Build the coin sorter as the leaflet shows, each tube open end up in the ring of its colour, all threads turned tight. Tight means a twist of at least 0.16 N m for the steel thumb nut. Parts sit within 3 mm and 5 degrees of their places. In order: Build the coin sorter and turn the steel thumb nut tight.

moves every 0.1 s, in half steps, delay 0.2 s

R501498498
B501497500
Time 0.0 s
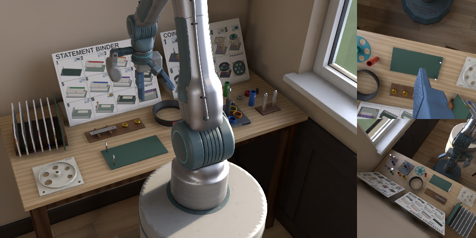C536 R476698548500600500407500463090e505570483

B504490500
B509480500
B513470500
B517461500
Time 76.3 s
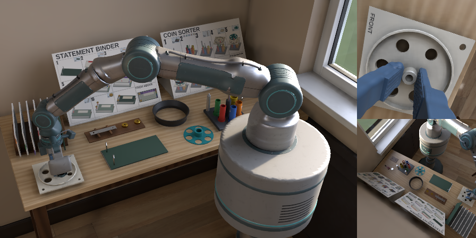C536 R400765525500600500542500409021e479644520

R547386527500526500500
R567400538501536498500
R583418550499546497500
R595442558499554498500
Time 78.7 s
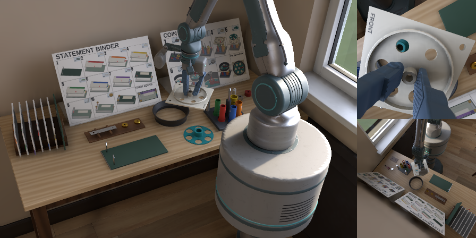C536 R518723598499600500406499535021e548579556

R606496567502560499500
R597498559503556497500
R586500552503548497500
R568504542501538498500
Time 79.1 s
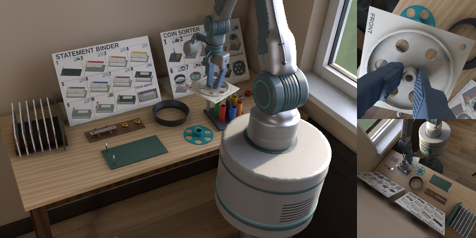C536 R541723612498600500431499573021e560579563

R553508532501528498500
R536510522501520498500
R521508512501512498500
R509504504
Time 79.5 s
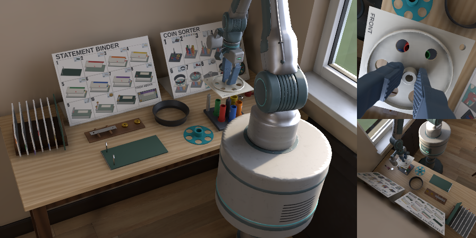C536 R555724620499600501454499589021e567581568

R502500501
hold
hold
hold
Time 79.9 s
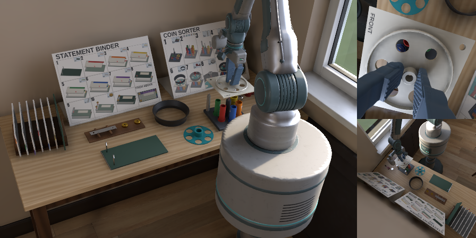C536 R559726623500600501461499592021e568582570

hold
R499496497
R497498497
R497498497
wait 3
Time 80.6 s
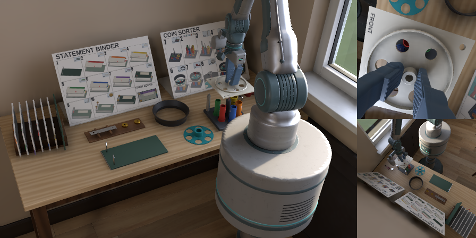C536 R559726623500600501461499592021e568582570

R500500500
R500506500
R500508500
R500508500
R501508498
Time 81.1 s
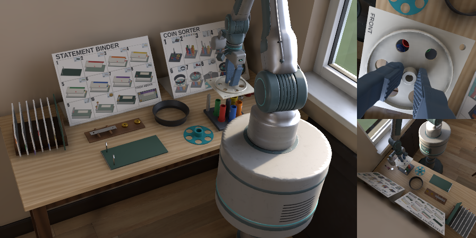C536 R559727623500600501461499592021e568582571

R499506497
R499504497
R499504497
R501506498
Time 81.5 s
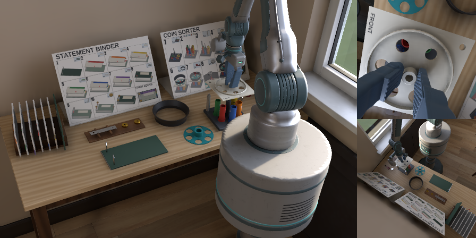C536 R558729623500600501461499592021e568584573

R501508498
R501508498
R499508497
R499508497
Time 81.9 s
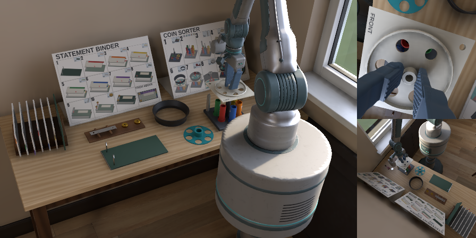C536 R559731623500600501461499592021e567585574

R499508497
R501508498
R501508498
R501508498
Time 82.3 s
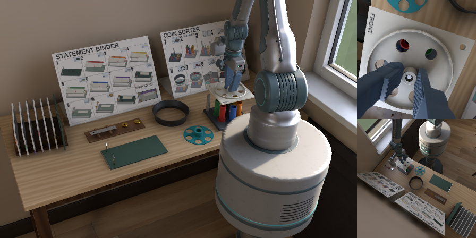C536 R558734623500600501461499592021e567586576

R499510497
R499510497
R499508497
R501506498
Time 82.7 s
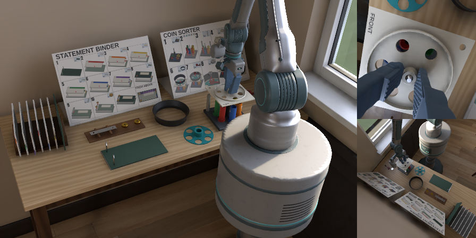C536 R558736623500600501461499592021e567588578

R501508498
R501508498
R499508497
R499508497
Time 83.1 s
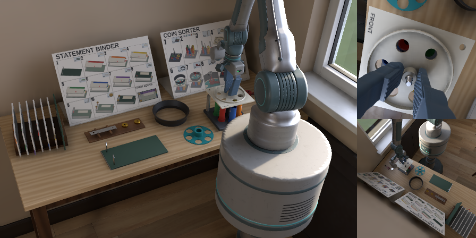C536 R559739623500600501461499592021e566589580

R499508497
R501506498
R501506498
R501506498
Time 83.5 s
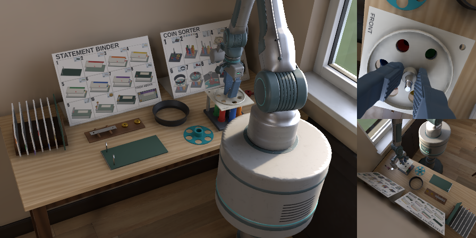C536 R558741623500600501461499592021e566591581

R499506497
R499506497
R501506498
R501504498
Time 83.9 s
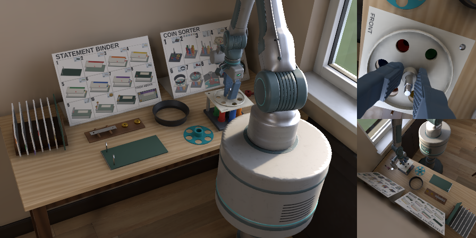C536 R558743623500600501461499592021e566592583

R501502498
R499502497
hold
hold
R501498498
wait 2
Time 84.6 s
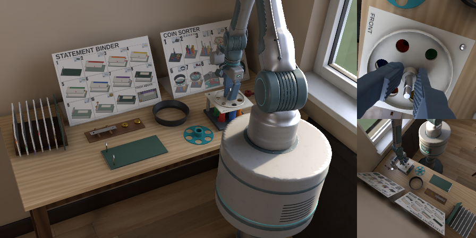C536 R559744623500600501461499592021e566593584

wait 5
R501498498500500500512
hold
hold
hold
hold
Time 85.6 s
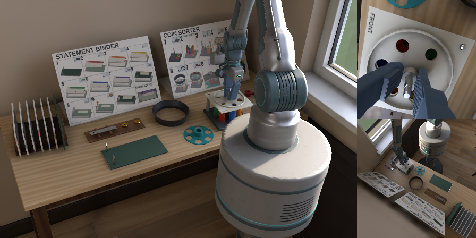C536 R559744623500600501461499592025e566593584

R498496499
R497490501
R497472501
R498448499502500501523
R497418497
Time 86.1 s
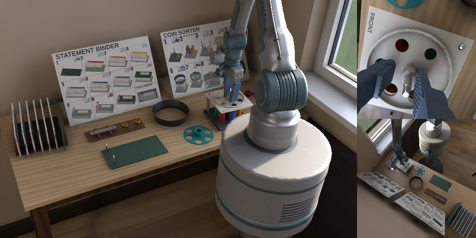C536 R559744624500600501461499592033e566593583

R490408489
R461442464498498499500
R434494441498496499500
R422540433498496499500
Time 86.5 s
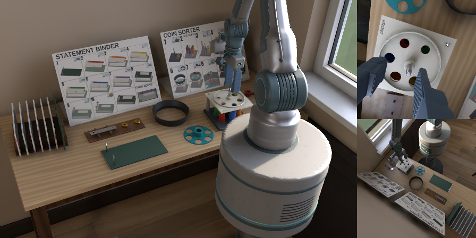C536 R557728623499600502461498592055e567583572

R424566434498496499500
R430578437500496500500
R435580441499494502500
R442574444
